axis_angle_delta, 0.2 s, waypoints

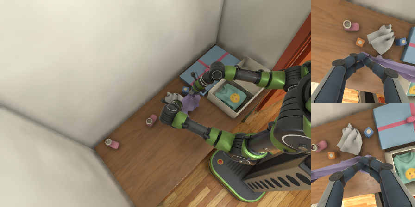R 521 100 239, 28 0 -96, -15 -99 -4, 0, tips 0 -6 144, 12 2 146, -12 3 146. L 518 288 239, 27 0 -96, 18 -98 5, 0, tips 0 8 144, 12 -3 146, -12 -4 146. Base. Camera 155 529 1257, 42 -18 -89, -65 -75 -15

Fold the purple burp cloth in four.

right position: -2.2 2.0 -0.5; rotation: 0.23 0.90 0.37 0.7; gripper: 0.0; thumb: 0.0 2.2 -1.3; index: 0.0 -1.7 -1.0; middle: 0.0 -1.6 -0.9
left position: -2.2 2.0 -0.6; rotation: 0.91 0.27 0.31 0.2; thumb: 0.0 -2.2 -1.1; index: 0.0 1.6 -0.8; middle: 0.0 1.7 -0.9
base: 0.0 0.0 0.0
